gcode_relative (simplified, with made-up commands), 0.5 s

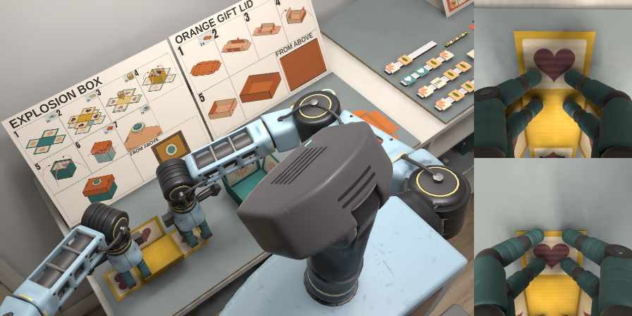R 438 44 864, 0 0 -100, -100 0 0, 17, tips 19 -17 130, 19 17 130, -19 16 130, -19 -17 130. L 438 202 865, 1 0 -100, 100 0 1, 23, tips 18 19 131, 19 -20 131, -19 -19 131, -19 19 131. Base. Camera -109 202 1870, 53 -29 -80, -57 -82 -8

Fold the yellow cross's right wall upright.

T1 G91 G1 X0.4 Y-43.2 Z-0.4 A-3.1 B-0.2 C-0.3 S22.6
T1 M100 (index) 0.0 1.0 0.7
T1 M100 (middle) 0.0 1.0 0.7
T1 M100 (ring) 0.0 -1.6 1.0
T2 G91 G1 X0.1 Y-0.2 Z0.0 A0.0 B0.0 C0.0 S23.3
